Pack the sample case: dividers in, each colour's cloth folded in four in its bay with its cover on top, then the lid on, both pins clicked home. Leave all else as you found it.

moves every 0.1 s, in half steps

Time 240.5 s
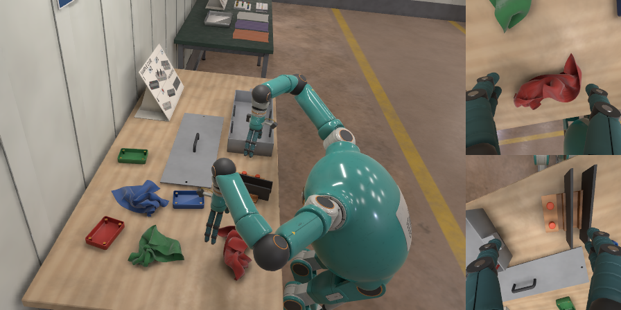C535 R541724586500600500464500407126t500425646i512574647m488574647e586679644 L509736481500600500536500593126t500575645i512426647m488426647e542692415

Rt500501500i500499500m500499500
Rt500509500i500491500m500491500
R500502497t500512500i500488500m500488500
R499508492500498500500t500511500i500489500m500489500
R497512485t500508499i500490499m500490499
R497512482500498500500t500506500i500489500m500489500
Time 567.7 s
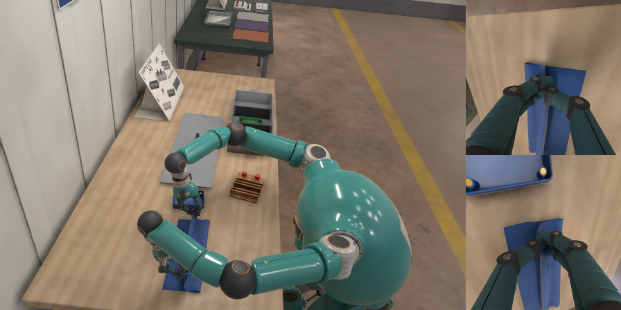C535 R485756511529596498596471494000t500498645i512501646m488504646e519701567 L481755443538593497408538506000t500497641i512507643m488498646e521703401

R497500500 L497500500
R494504501500500497500 L494504501
R492508501 L490508500
R489512501500500497500 L486510499500500503500
R489514501501500496500 L484512500
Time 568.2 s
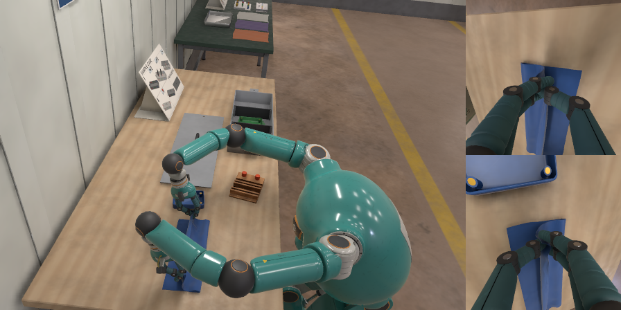C535 R483757511530595498595470495000t500498645i512501646m488504646e519702565 L479757443537593498407537506000t500497641i512507643m488498646e520703402

R489514501501500496500 L484512500
R486512501498500496500 L484512500
R486512501498500496500 L484512500499500502500
R492510501 L489508501
R494506501501500498500 L493504499
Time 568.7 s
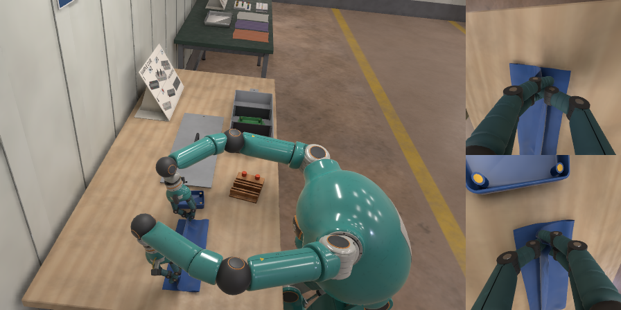C535 R480760511534594497594466495000t500498645i512501646m488504646e518705561 L475760443536593497407536505000t500497641i512507643m488498646e519705406

R497502500
hold
L500500500
hold
Rt500527481i500479487m500479488 Lt500483489i500513492m500519489
Rt500513490i500492494m500491494 Lt500495495i500501497m500508494
Rt500485499i500518500m500516500 L500500500502500501500t500520503i500481502m500485500
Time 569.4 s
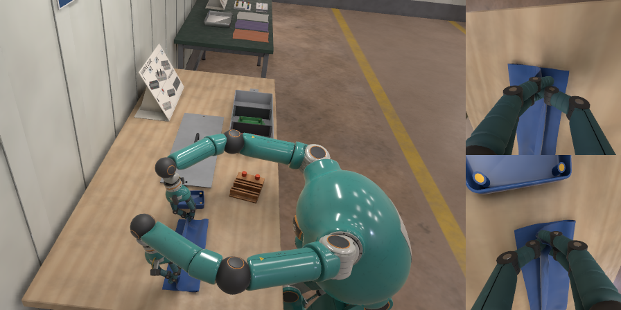C535 R480761511534594498594466494000t500497645i512501646m488504646e517705560 L474760443536593497407536505000t500497641i512507643m488497646e518705406

R500498500500500503500t500467501i500533501m500530501 L500500500500500503500t500537505i500460504m500474501
R500498500501500506500t500466502i500533502m500530502 L500498500500500503500t500539507m500473502
R500498500501500506500t500473500i500527500m500524500 L500496500501500506500m500476501
R500498500499500507500t500488499i500513499m500512499 L500496500501500508500t500512500i500485500m500487500
R498496499500500510500 L500498500501500508500
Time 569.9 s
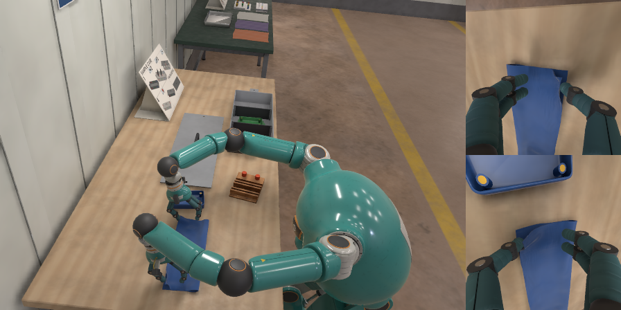C535 R480760511530596498595470494060t500461645i512538647m488538647e518704562 L474760443531595498405531506051t500536646i512468647m488467647e520704404

R500494500501500511500t500499500e504482514 L500496500502500510500i500497500
R500496500501500511500 L500496500501500511500
R500496500501500511500 L498496499501500511500
R499498502501500511500 L498496499501500511500
R497496500500500513500 L500494500500500510500
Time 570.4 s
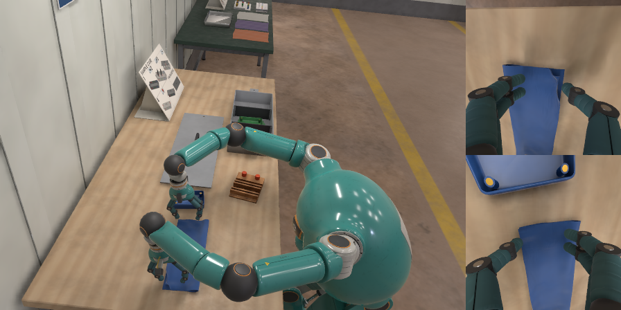C535 R479759511519598499598481494063t500460645i512539646m488539646e519701566 L474759443521598499403521506055t500537645i512465647m488465647e522702399

R498496499500500510500 L500496500500500510500
R500496500499500507500 L500498500501500508500
R500498500501500506500 L498498499501500506500
R500498500501500506500 L498498499500500503500
L500500500500500503500
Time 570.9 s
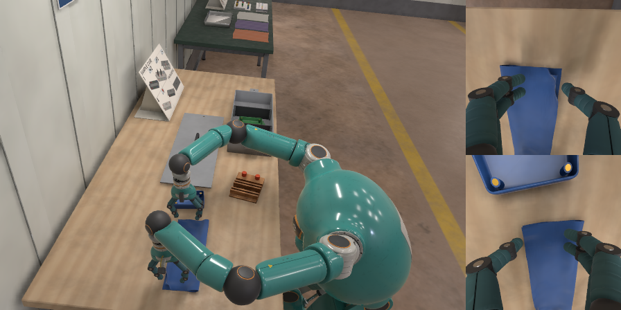C535 R479758511511599499599489494063t500460645i512539646m488539646e520699569 L473758443515599499401515506055t500537645i512465647m488465647e524701396

hold
L500500500
hold
R499500502502500501500
hold
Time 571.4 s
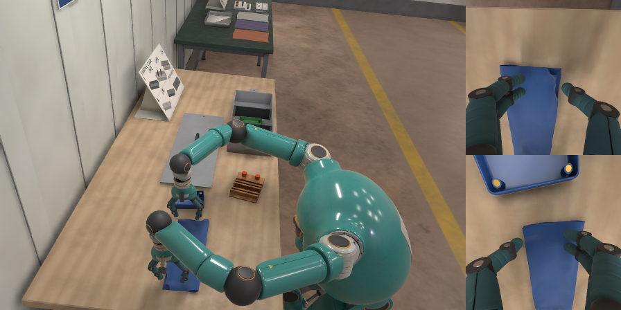C535 R479758511511599500599489494063t500460645i512539646m488539646e520699569 L474758443514599499401514506055t500537645i512465647m488465647e524701396

hold
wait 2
R500494500500502503500t500492500i500509500m500508500 L502494501502502504500t500507500i500492500m500492500
R502484501501506506500t500483500i500517500m500517500 L503486500501506508500
R502472504500512510500t500475500i500524500m500523500 L506474502501512514500m500494500
R501468508500518513500t500483500i500519500m500519500 L508468509502518517500
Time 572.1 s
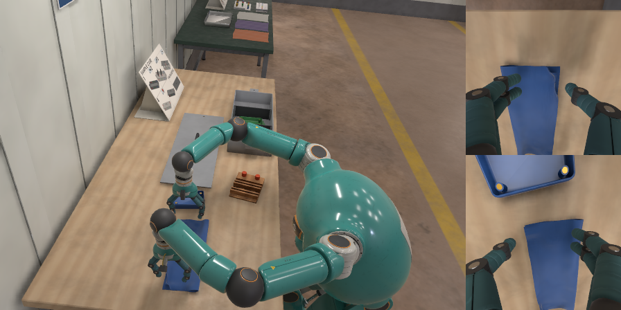C535 R479755512506600499599494489094t500444646i512555647m488554647e521697571 L474755443508600499401508511068t500543645i512458647m488458647e526699393

R501474514502524510500t500488500 L507474513503524513500i500499500
R500484516502526504500e510480513 L507484516502528507500
R497490516500526503500 L508492519502528504500e500492503
R497492516500526503500t500501500 L508494519500528503500
R498494519502526501500 L508494519499530502500
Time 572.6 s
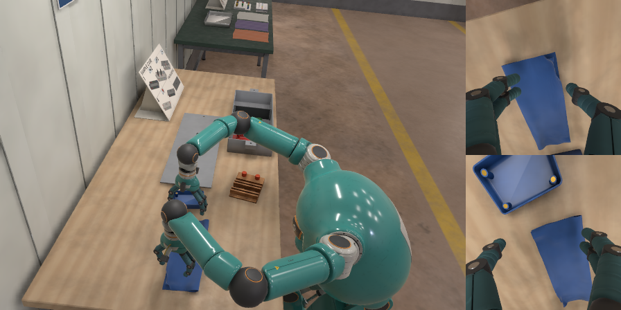C535 R478750516500600500594500466116t500432646i512565647m488565647e523692576 L476750448500600500406500535069t500544645i512457647m488457647e527697392

R499498517500524500500t500501500 L508498522500530500500
R499498517500524500500 L508500522500530500500
R499496517500526500500 L506500521500530500500
R498498519500526500500 L506498521500528500500
R498498519500526500500 L506498521500528500500
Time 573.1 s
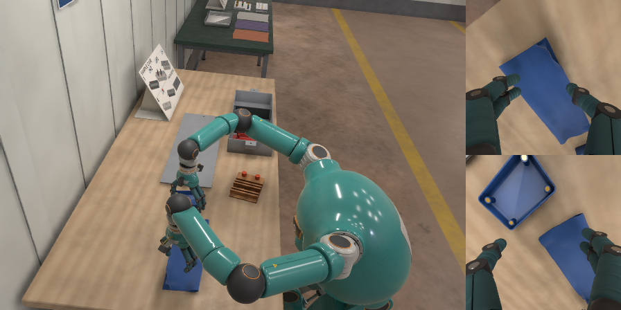C535 R478749521500600500583500444115t500433646i512565647m488565647e525692579 L478750454500600499420500560069t500544645i512457647m488457647e525697395

R498498519500526500500 L506500521500530500500
R499498517500526500500 L506500521500530500500
R499498517501526498500 L508500519500528500500
R499498517501526498500 L508500522500528500500
R498498519500526500500e507494511 L508500522500530500500
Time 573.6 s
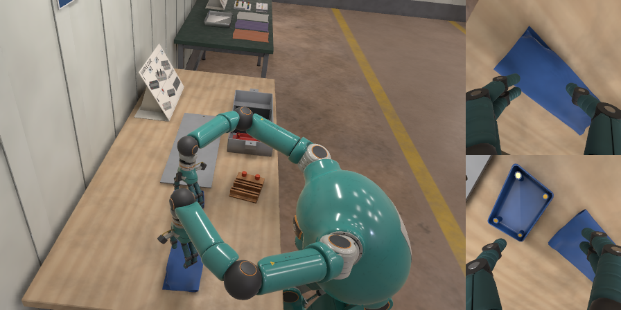C535 R477749526500600500566500425115t500433646i512565647m488565647e526691582 L480750459500600499440500580069t500544645i512457647m488457647e523698398

R498500519500526500500e510492513 L508500522500530500500
R499500520500526500500e507494511 L507500523500528500500
R500500518500524500500 L508502525500528500500
R499502520500524500500 L508504525500530500500
R499504520500526500500 L508504525501530498500
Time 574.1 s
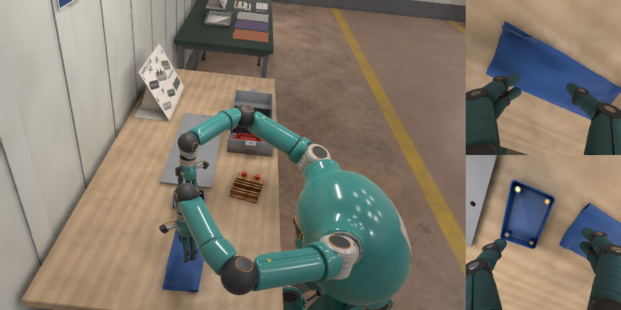C535 R477749531500600500546500411115t500433646i512565647m488565647e528690586 L482750466500600499465501594069t500544645i512457647m488457647e521699402

R501506521500526500500 L508504525501528498500
R502508523500526500500 L508506525500528500500
R504508524500526500500 L509508528500530500500e495496516
R503510525500526500500 L509512528500530500500e493498518
R503512525500526500500 L508524525500526500500
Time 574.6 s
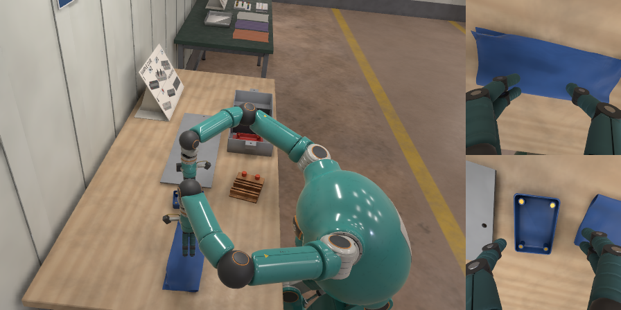C535 R478751538500600500523500403115t500433646i512565647m488565647e531691590 L484752473500600499493501600069t500544645i512457647m488457647e519699406

R503512525500524500500 L506538521500524500500
R502508520500518500500 L504538511
R501504511500510500500 L502530504500504500500
R502502504500504500500 L500516500
R500502500500502500500
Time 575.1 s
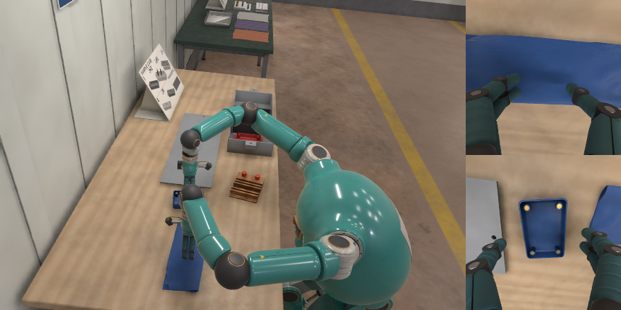C535 R478753542500600500508500400115t500433646i512565647m488565647e532692594 L485760476500600499504501600069t500544645i512457647m488457647e518703408

hold
hold
R500502500 L500502500
R500506500 L500504500
R501516498500498500500 L502506501
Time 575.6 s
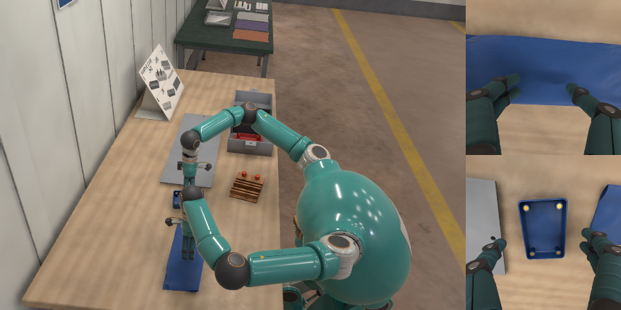C535 R478754542500600500508500400115t500433646i512565647m488565647e532692593 L485761476500600499504501600069t500544645i512457647m488457647e518704408

R501522498 L502508501
R503524500e498502499 L502510501
R502524501 L500510500
R500522500 L500510500
R500522500 L502510501
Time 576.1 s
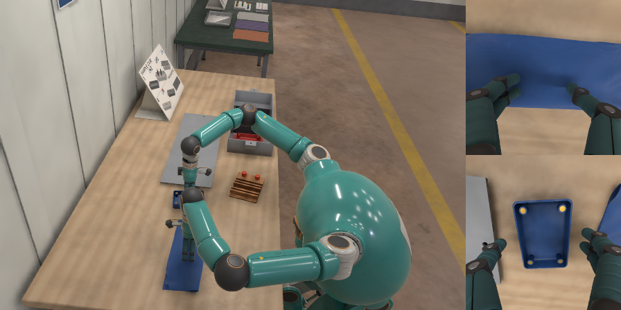C535 R478761542500600500509500400115t500433646i512565647m488565647e532694594 L486764476500600499504501600069t500544645i512457647m488457647e518705408

R501524498 L502510501
R500522500 L500510500
R500516500 L500508500
R498510499
R498506499 L500502500
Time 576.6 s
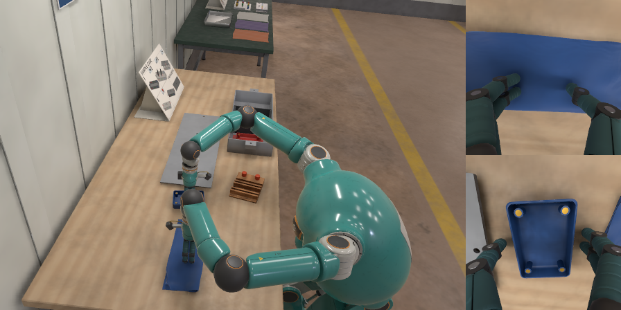C535 R478765541500600500509500400115t500433646i512565647m488565647e531696594 L486765476500600499504501600070t500544645i512457647m488457647e518706408

R500502500
hold
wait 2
Rt500508500i500492500m500492500 Lt500491500i500508500m500508500
Rt500512500i500489500m500488500 Lt500488500i500512500m500512500
Ri500489500m500489500 Lt500488500i500512500m500512500
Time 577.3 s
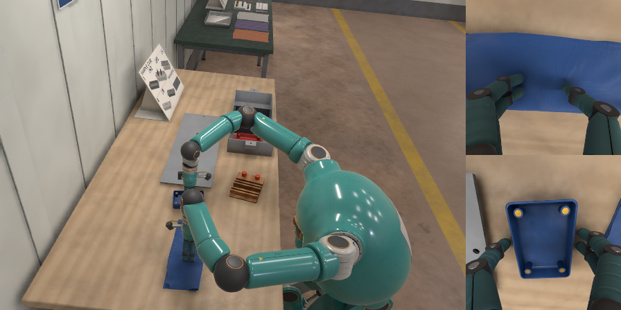C535 R479765541500600500509500400097t500442646i512557647m488556647e531696594 L486765476500600499504501600054t500535645i512464647m488465647e518706408

Rt500507500i500489500m500489500 Lt500495500i500504500m500504500
Rt500505500i500489500m500488500 Lt500483496i500513498m500513498
Rt500505500i500490500m500495500 Lt500473491i500521495m500521495
Rt500506500i500496500m500495500 Lt500473490i500522494m500522494
Rt500501500i500497500m500496500 Lt500485495i500515496m500514496
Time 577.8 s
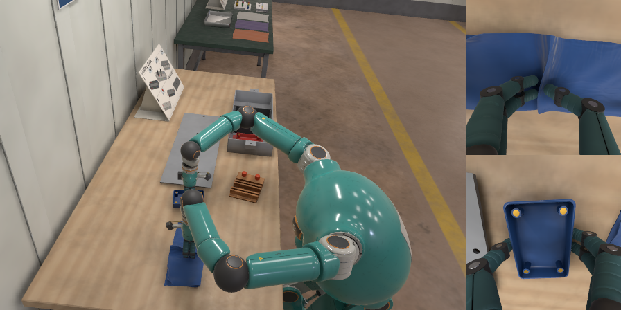C535 R478765542500600500509500400082t500448646i512547647m488547647e531696594 L486766476500600499504501600002t500506637i512487642m488487642e518706408

Rt500514500i500487499m500486499 Lt500520507i500488504m500487504
Rt500526498i500478498m500478498 Lt500526509m500482505
Rt500531497i500476497m500476497 Li500485504
Rt500533495i500474496m500474496 Lt500508502m500494501
Rt500531496i500476496m500475496 Li500496501m500497501
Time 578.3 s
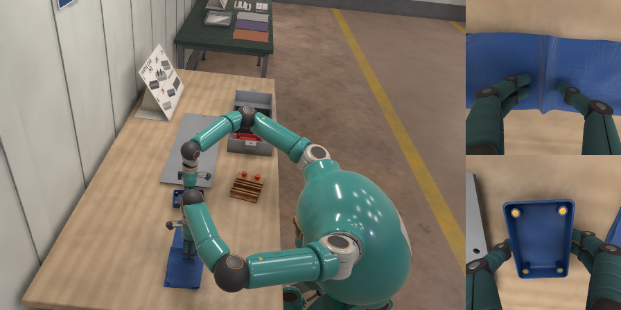C535 R478765542500600500509500400079t500449645i512545647m488544647e531696594 L486765476500600499504501600040t500529646i512473647m488472647e518706408

Rt500528497i500477497m500477497 L500500500t500501500i500497500
Rt500526497i500479497m500479497 Lt500495500i500504500m500504500
Rt500525498i500480498 L500502500m500505500
Rt500524498m500480498 Lt500495500m500505500
Ri500481498 Lt500495500i500505500m500505500
Rt500523498m500481498 Lt500495500i500505500m500505500
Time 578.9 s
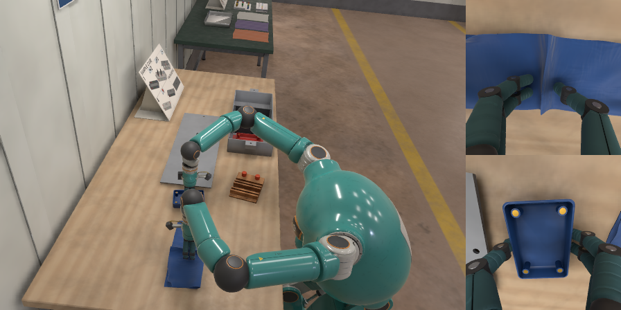C535 R478765542500600500509500400079t500448645i512545647m488544647e531696594 L486765476500600499504501600029t500523646i512478647m488477647e518706408

Lt500495500i500505500m500505500
Lt500495500i500505500m500505500
L500502500502500501500t500495500i500505500m500505500
Lt500495500i500505500m500505500
Lt500495500i500505500m500505500
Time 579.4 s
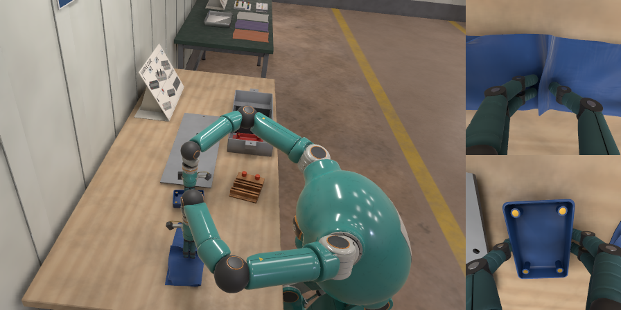C535 R479765541500600500509500400079t500448645i512544647m488544647e531696594 L486765476499600500504500600015t500516646i512484647m488484647e518706408

Lt500494500i500505500m500505500
Lt500494500i500505500m500505500
Lt500494500i500505500m500506500
Lt500494500i500505500m500506500
Lt500493499i500505500m500507499
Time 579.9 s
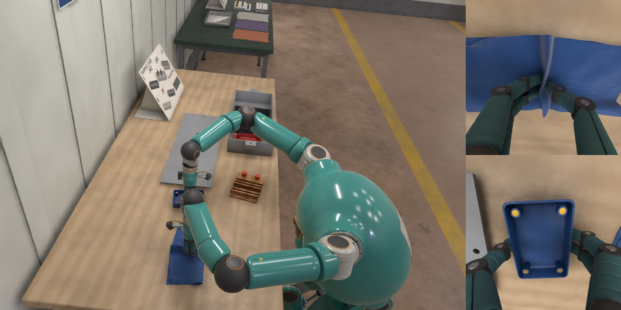C535 R479765542500600500509500400079t500448645i512544647m488544647e531696594 L486765477499600500504500600004t500510647i512490647m488489648e518706408

Lt500497499i500506500m500507499
Li500507499m500507499
Li500503499m500507499
Lm500508499
Lt500496498i500504498m500504498
Lt500485493i500513495m500512495
Lt500474486i500520490m500519490
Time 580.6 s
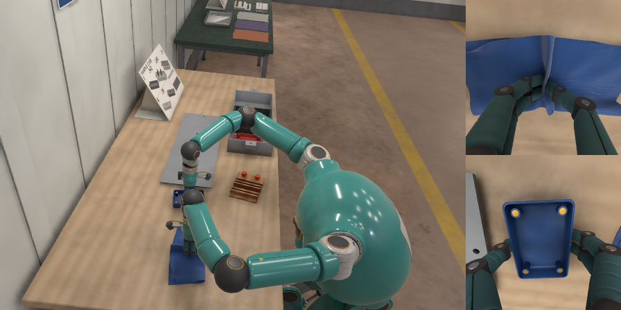C535 R479765542500600500509500400079t500448645i512544647m488544647e531696594 L486765477499600500504500600000t500510646i512494647m488494647e518706408

Lt500469481i500525487m500524487
hold
hold
Li500523487
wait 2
R500490500 L500500500
R500476500 L500492500
R500454503 L500480500
R505438507 L500470500
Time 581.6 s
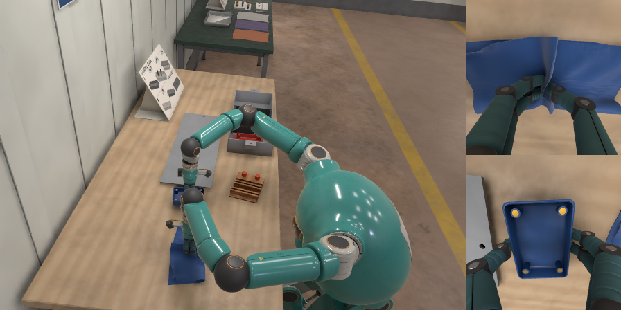C535 R478760542500600500509500400079t500448645i512544647m488544647e532694594 L486763476500600500504500600000t500509646i512495646m488495647e518705408

R515434517 L500466500m500523487
R523440529 L500464500
R530450540e534472531 L500466500
R534454543 L500466500
R534454543 L500466500
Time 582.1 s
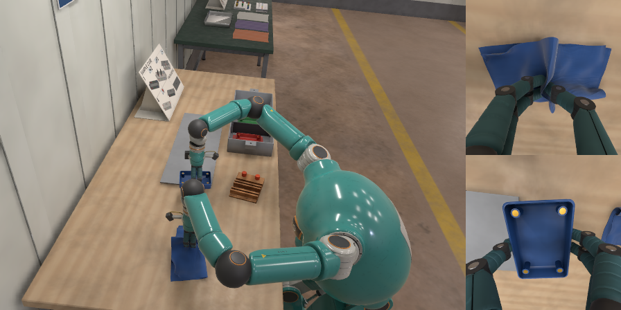C535 R485744550500600500509500400079t500448645i512544647m488544647e540687601 L486754476500600500504500600000t500509646i512495646m488495647e518701408

R534456543 L500466500
R536458545 L502466501
R537458546 L502466501
R539464547501502498500 L500466500
R539472550501504498500 L500466500
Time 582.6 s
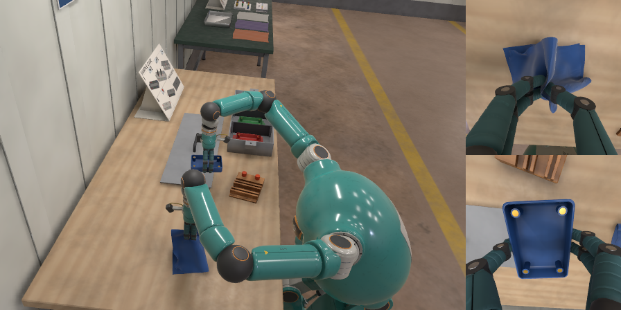C535 R495733563500600500508500400079t500448645i512544647m488544647e551685611 L486744476499600500504500600000t500509646i512495646m488495647e519697409

R541480554500506500500 L500468500
R543486555500508500500 L500466500
R544488557501508498500 L500466500
R543488555501508498500 L500468500
R543490555500508500500 L500466500
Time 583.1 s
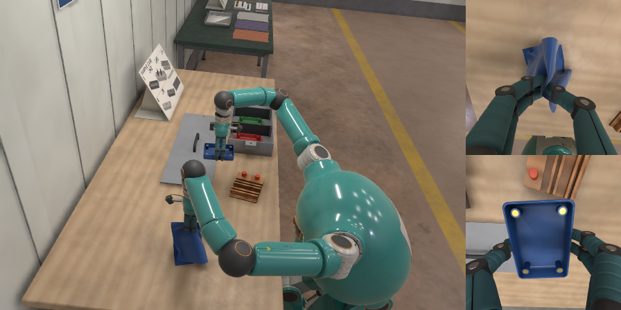C535 R507729578500600500501500400079t500448645i512544647m488544647e566687621 L486735476500600500504500600000t500508646i512495646m488495647e520693410

R540490553500508500500 L500466500
R531492541 L500476500
R518494525500504500500 L499486502
R507498511 L498494499
hold
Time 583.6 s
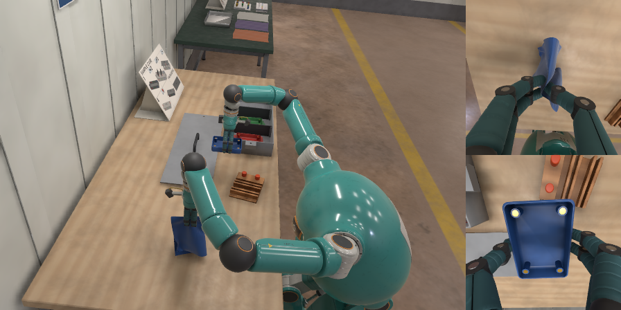C535 R514727587499600500496500400079t500448645i512544647m488544647e575689625 L486729477500600500504500600000t500508646i512495646m488495647e520690412

R500500500501500498500
hold
hold
hold
hold
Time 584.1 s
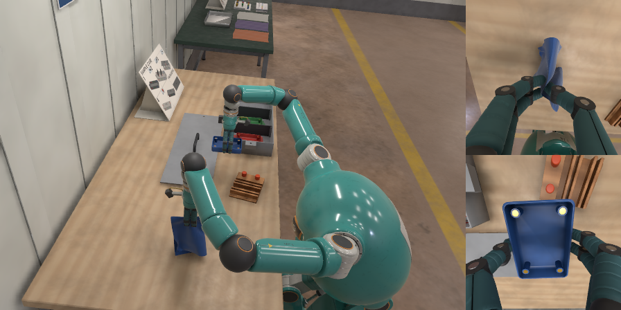C535 R514727587500600500496500400079t500448645i512544647m488544647e575689625 L486729476500600500504500600000t500508646i512495646m488495647e520690411

hold
hold
hold
hold
L502494504500496500500
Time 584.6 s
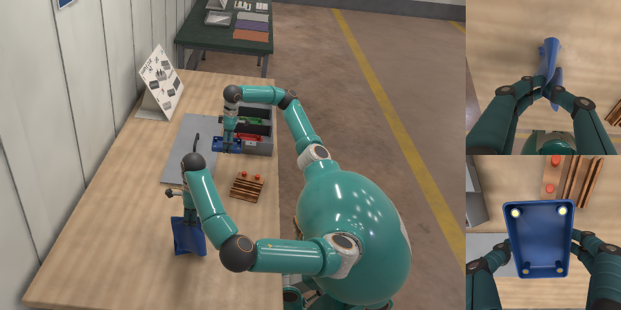C535 R514727587500600500496500400079t500448645i512544647m488544647e575689625 L486730476500600500504500600000t500508646i512495646m488495647e520690411

L504488508500490500500
L507476516500482500500
L512468523500476500500e504472521
L514464527500474500500e510460523
L514466527501472498500e512456523
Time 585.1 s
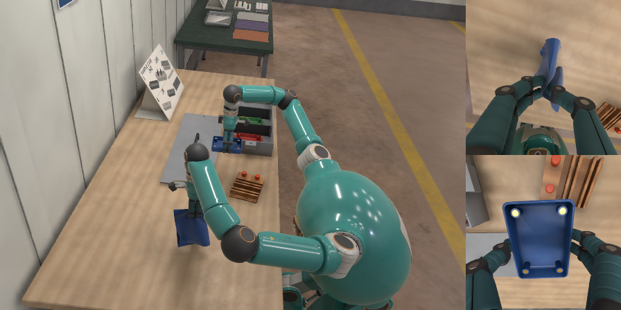C535 R514727587500600500496500400079t500448645i512544647m488544647e575689625 L488723481500600500486500599000t500508646i512495646m488495647e521684416

L515470525501472498500
L517474527502472501500
L519482528500472503500
L521486528503472503500
L523490529503472503500
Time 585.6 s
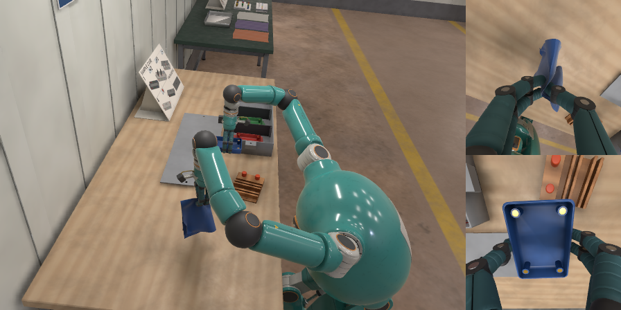C535 R514727587500600500496500400079t500448645i512544647m488544647e575689625 L493717489498600501460498592000t500508646i512495646m488495647e523678421

L523492529503472503500
L523494529503472503500
L524494527503472503500
L526494529503474503500
L524494530503474503500
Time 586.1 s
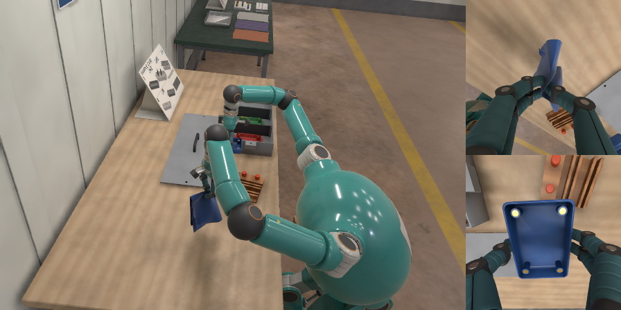C535 R514727587500600500496500400079t500448645i512544647m488544647e575689625 L500715497495600503437495578000t500508645i512495646m488495647e524674425

L523494529503472503500
L523494529502472504500
L523494529502472504500
L523494529503472503500
L526494529503472503500
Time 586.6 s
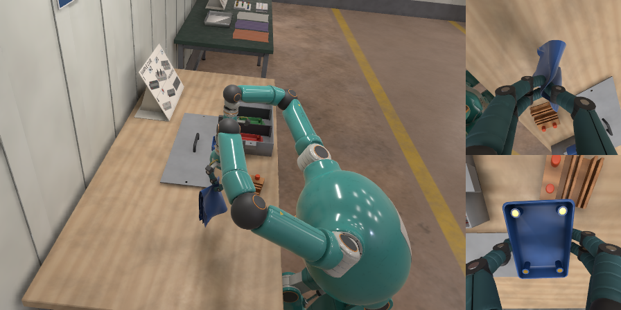C535 R514727587500600500496500400079t500448645i512544647m488544647e575689625 L506713505491600503419491558000t500508645i512496646m488495647e526670430

L526494529503472503500
L523494529503474503500
L523494529503474503500
L523494529503472503500
L524494530503472503500
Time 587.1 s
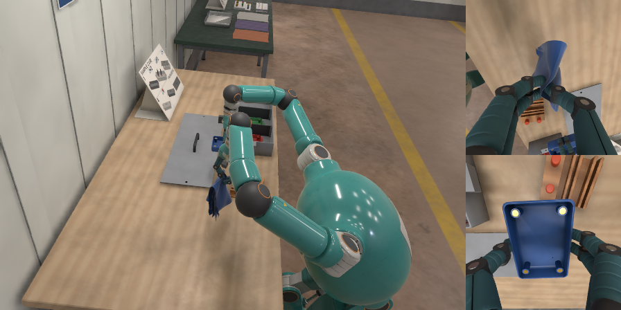C535 R514727587500600500496500400079t500448645i512544647m488544647e575689625 L513712513487599503407487535000t500508645i512496646m488495647e528666437

L523494529502472504500
L523494529502472504500
L524494530503472503500
L524494527503474503500
L518496520502482501500
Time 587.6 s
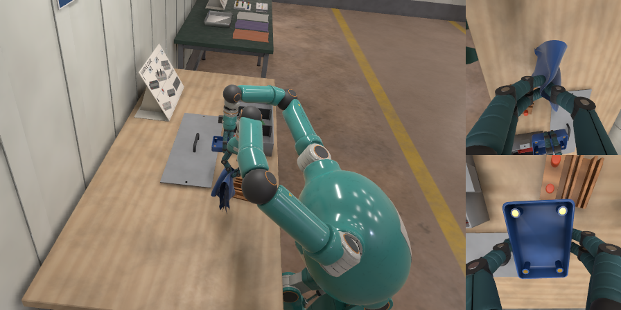C535 R514727587500600500496500400079t500448645i512544647m488544647e575689625 L519710521483599501402483509000t500508645i512496646m488495647e532662445

L510496513502488501500
hold
hold
hold
hold
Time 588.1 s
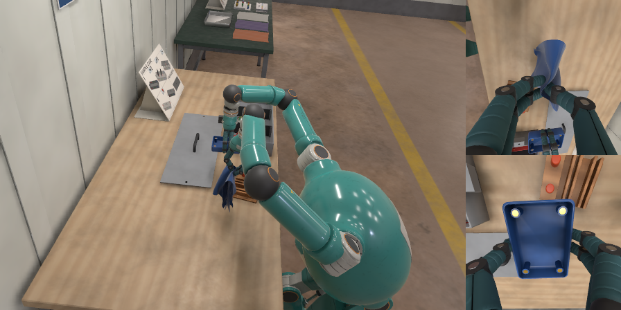C535 R514727587500600500496500400079t500448645i512544647m488544647e575689625 L520710523482598501402482503000t500508645i512496646m488495647e533661447

hold
B500499500
B500497500
B500495500
B500493500
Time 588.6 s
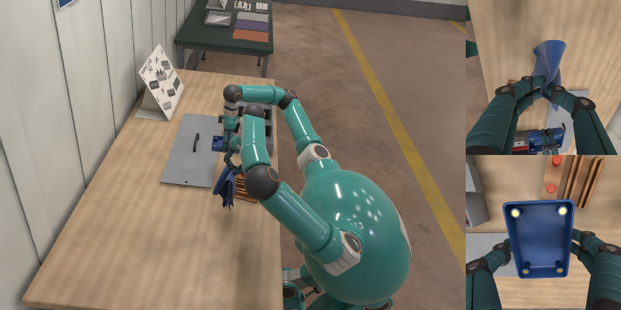C535 R514727588500600500496500400079t500448645i512544647m488544647e575689626 L520710524482598501402482504000t500508645i512496646m488495647e533661448

B500492500
B499490500
B499489499
B499487499
B500485500
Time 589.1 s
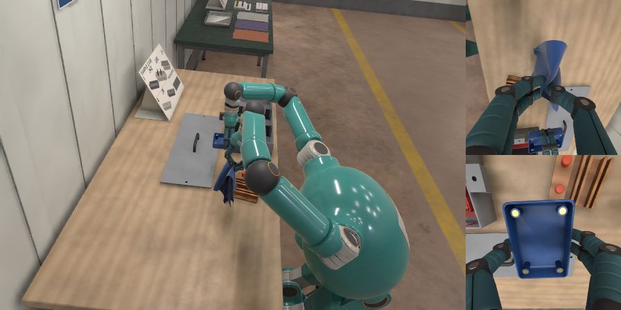C535 R515727594500600500496500400079t500448645i512544647m488544647e576689632 L521710529482598501402482504000t500508645i512496646m488495647e534661454

B500484500
B499483499
B499481499
B499479500
B499478500
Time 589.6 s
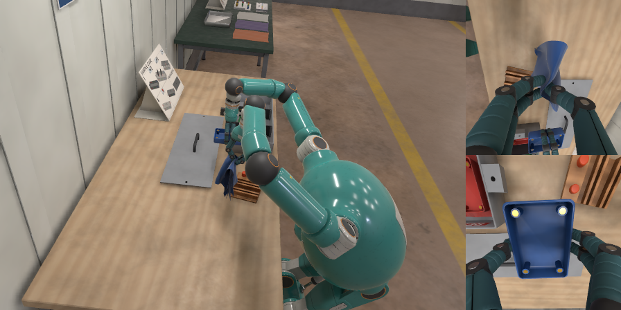C535 R515727604500600500496500400079t500448645i512544647m488544647e577689642 L522710540482598501402482504000t500508645i512496646m488495647e535661464

B499477499
B499476499
B499474499
B499473500
B499471500
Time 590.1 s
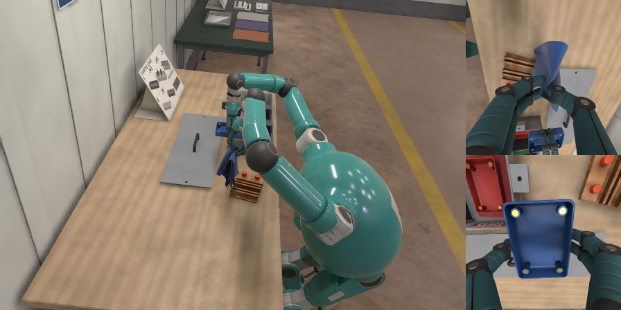C535 R517727619500600500496500400079t500448645i512544647m488544647e578689656 L523710554482598501402482504000t500508645i512496646m488495647e536661478

B499470499
B499469499
B499469499
B499468499
B499466499
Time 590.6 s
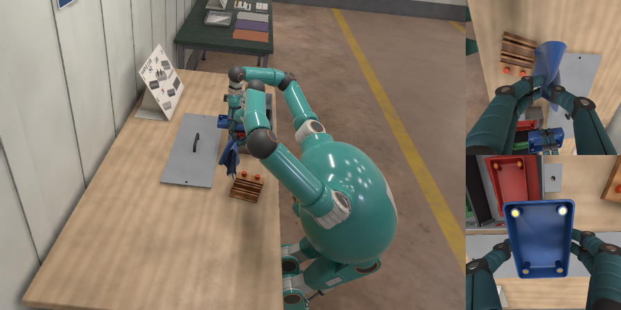C535 R518727636500600500495500400079t500448645i512544647m488544647e580689673 L524710571482598501402482504000t500508645i512496646m488495647e537661495

B499465499
B498465499
B498464499
B499463499
B499462499
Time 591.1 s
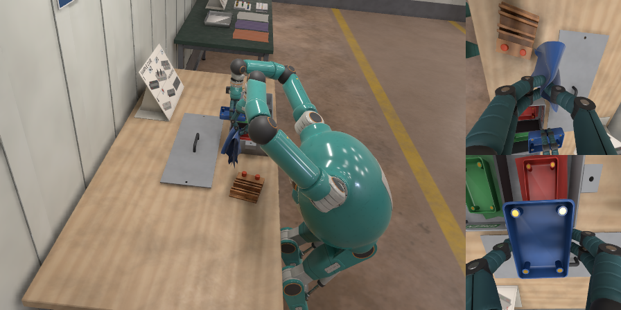C535 R520727656500600500495500400079t500448645i512544647m488544647e582689693 L526710591482598501402482505000t500508645i512496646m488495647e538661516

B498462499
B498461499
B499461499
B499461499
B498460499
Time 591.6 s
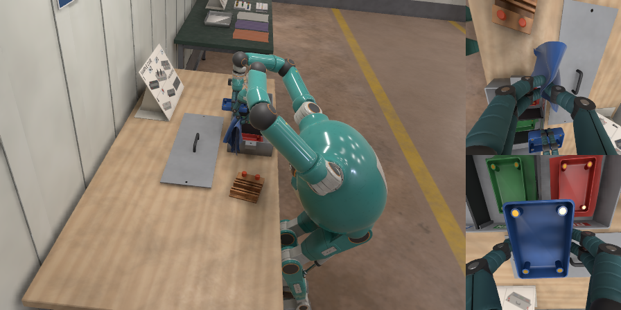C535 R522727678500600500495500400079t500448645i512544647m488544647e584689714 L528710613482598501402482505000t500508645i512496646m488495647e540661537

B498460499
B499460499
B499459499
B498459499
B498459499
